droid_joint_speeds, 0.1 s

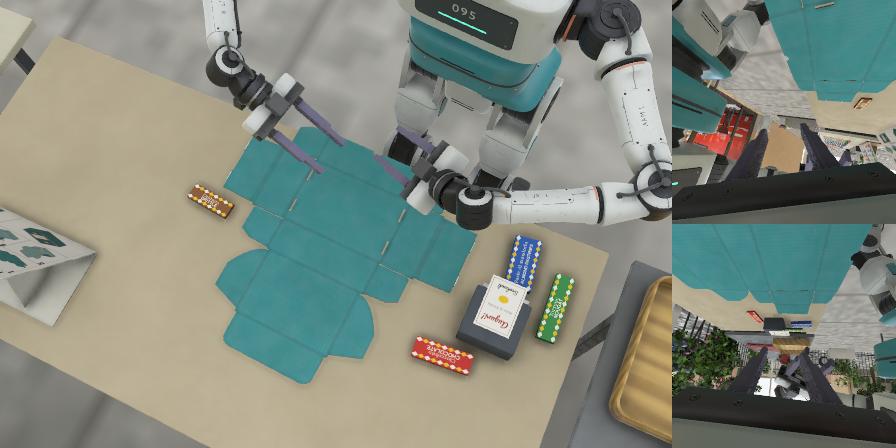R joints 102 65 -109 104 -28 49 -73, 455 -118 1046, 5 87 -48, -99 9 6, 60. L joints 84 43 -90 102 -37 56 -50, 371 -21 1031, -34 -82 -47, 92 -18 -35, 60. Torso joints 370. Base. Camera 912 286 2275, -26 -24 -94, -52 85 -7

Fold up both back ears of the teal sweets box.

[-0.49, -0.05, -0.01, -0.16, 0.80, -1.05, 0.80, 0.53, -0.46, 0.03, -0.10, -0.20, 0.56, -0.97, 0.80, 0.53, 0.009, 0.000, 0.000, 0.00]
